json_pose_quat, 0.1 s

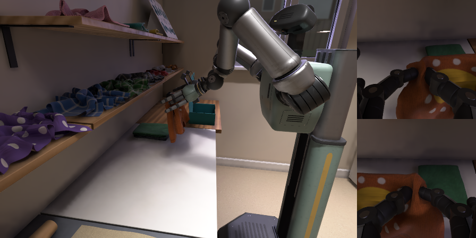R 560 -136 1016, 86 12 -50, 14 -99 0, 3, tips 0 -14 145, 23 88 141, 0 7 144, -23 77 145. L 560 -20 1017, 86 -13 -49, -15 -99 1, 3, tips 0 16 144, 23 -78 145, 0 -5 144, -23 -78 145. Base. Camera 360 957 1268, 16 -93 -32, -98 -17 2
{"right": {"position": [0.560, -0.136, 1.016], "rotation": [0.035, -0.862, -0.062, -0.501], "gripper": 0.003, "thumb": [0.000, -0.014, 0.145], "index": [0.023, 0.088, 0.141], "middle": [0.000, 0.007, 0.144], "ring": [-0.023, 0.077, 0.145]}, "left": {"position": [0.560, -0.020, 1.017], "rotation": [0.041, 0.861, -0.062, 0.503], "gripper": 0.003, "thumb": [0.000, 0.016, 0.144], "index": [0.023, -0.078, 0.145], "middle": [0.000, -0.005, 0.144], "ring": [-0.023, -0.078, 0.145]}, "base": [0.000, 0.000, 0.000]}

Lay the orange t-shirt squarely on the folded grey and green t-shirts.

{"right": {"position": [0.560, -0.137, 1.016], "gripper": 0.000, "thumb": [0.000, 0.001, 0.138], "middle": [0.000, -0.012, 0.135], "ring": [-0.023, 0.078, 0.145]}, "left": {"position": [0.560, -0.021, 1.017], "rotation": [0.040, 0.861, -0.063, 0.503], "gripper": 0.000, "thumb": [0.000, 0.002, 0.139], "middle": [0.000, 0.014, 0.134], "ring": [-0.023, -0.079, 0.145]}, "base": [0.000, -0.052, -0.001]}
